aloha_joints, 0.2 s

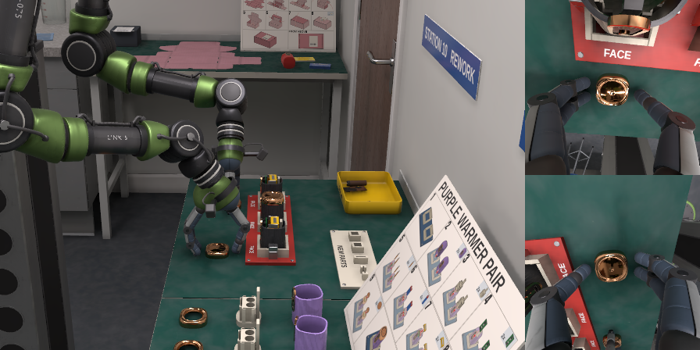R joints -34 -25 103 -28 -47 -133, 318 -108 17, -1 0 -100, -100 -1 1, 61, tips 0 -40 145, 12 39 147, -12 39 146. L joints -8 -17 97 40 -77 91, 336 116 16, 0 1 -100, 1 -100 -1, 62, tips 0 40 145, 12 -39 147, -12 -39 147. Torso joints 741. Base. Camera 410 -1378 706, 0 92 -39, 100 1 1
[-0.138, -0.295, 1.700, 0.701, -1.352, 1.580, 0.49, 0.000, 0.040, 0.145, 0.012, -0.039, 0.147, -0.012, -0.039, 0.147, -0.589, -0.433, 1.799, -0.496, -0.827, -2.326, 0.49, 0.000, -0.040, 0.145, 0.012, 0.039, 0.147, -0.012, 0.039, 0.146, 0.741, 0.000, 0.000, 0.000]

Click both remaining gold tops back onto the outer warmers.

[-0.133, -0.293, 1.694, 0.708, -1.352, 1.571, 0.49, 0.000, 0.040, 0.146, 0.012, -0.039, 0.147, -0.012, -0.040, 0.147, -0.589, -0.428, 1.793, -0.494, -0.827, -2.328, 0.50, 0.000, -0.040, 0.145, 0.012, 0.038, 0.147, -0.012, 0.039, 0.147, 0.741, 0.000, 0.000, 0.000]
